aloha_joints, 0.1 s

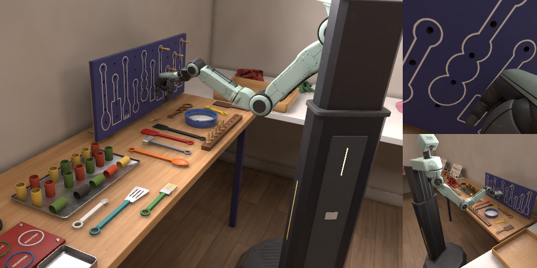R joints -58 30 84 -12 -60 17, 499 629 126, 19 26 -95, 71 63 31, 18, tips 20 30 148, 20 83 150, 8 52 90, -13 49 79. Torso joints 638. Base. Camera -1281 648 744, 90 -11 -42, -10 -99 5
[-1.006, 0.528, 1.459, -0.202, -1.039, 0.303, 0.16, 0.020, 0.030, 0.148, 0.020, 0.083, 0.150, 0.008, 0.052, 0.090, -0.013, 0.049, 0.079, 0.638, 0.000, 0.000, 0.000]

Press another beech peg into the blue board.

[-1.071, 0.654, 1.273, -0.343, -1.223, 0.344, 0.16, 0.020, 0.030, 0.148, 0.020, 0.083, 0.150, 0.008, 0.052, 0.090, -0.013, 0.049, 0.079, 0.638, 0.000, 0.000, 0.000]
